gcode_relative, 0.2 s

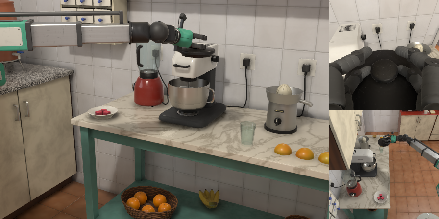R 699 707 421, 19 95 -26, 98 -20 0, 37, tips 19 -27 147, 18 26 147, -18 30 147, -18 -30 147. Camera 1345 -744 658, -46 83 -31, 88 48 0

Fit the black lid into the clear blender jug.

G91 G1 X-49.9 Y-11.3 Z0.1 A0.1 B0.0 C0.9 S37.2
M100 (ring) 0.0 0.5 -1.0
